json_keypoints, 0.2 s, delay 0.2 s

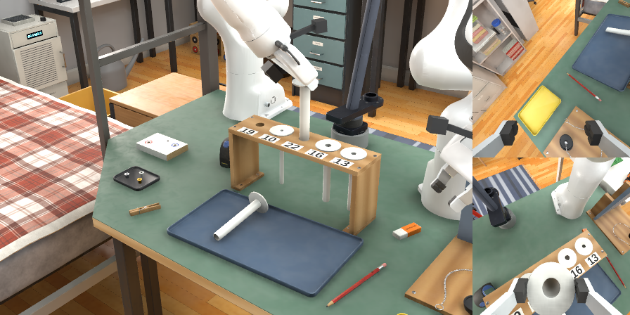R 300 114 1000, -54 28 -79, 40 92 5, 54. L 401 530 946, 63 -31 -71, -64 -73 -23, 80. Camera 1183 962 1467, -56 -68 -47, -76 65 -3
{"right": {"points": [365.5, 81.1, 1094.9, 285.5, 80.6, 998.1, 314.8, 148.2, 1001.6]}, "left": {"points": [325.7, 568.0, 1031.9, 369.1, 493.5, 934.6, 432.7, 567.0, 958.1]}}

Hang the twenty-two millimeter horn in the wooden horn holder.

{"right": {"points": [365.8, 81.3, 1064.0, 287.7, 84.9, 967.4, 313.4, 144.3, 970.5]}, "left": {"points": [325.7, 568.0, 1031.9, 369.1, 493.4, 934.7, 432.7, 566.9, 958.1]}}
